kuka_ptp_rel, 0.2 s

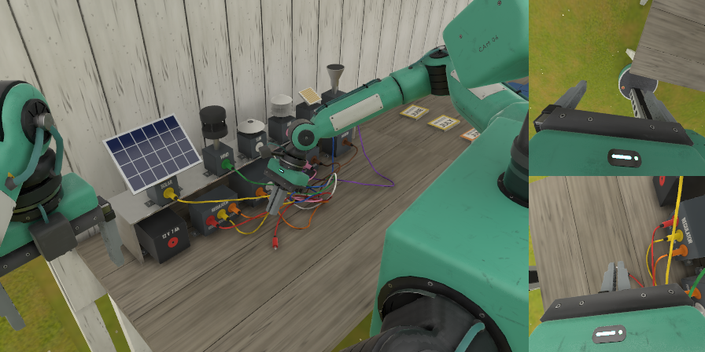R joints 93 46 -112 102 107 -43 -36, 591 -141 137, 7 51 -86, 99 -15 -1, 5. L joints 120 75 -85 119 -66 115 -130, 413 389 453, 0 0 -100, 0 -100 0, 110. Torso joints 726. Base. Camera 18 453 814, 58 -58 -57, -73 -68 -5

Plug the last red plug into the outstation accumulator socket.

R: PTP_REL {A1 -4.93, A2 -1.26, A3 3.03, A4 -6.41, A5 5.12, A6 -6.33, A7 -18.00}
R: GRIP(7.4)
L: PTP_REL {A1 0.02, A2 -0.01, A3 0.01, A4 0.04, A5 0.03, A6 0.00, A7 0.05}
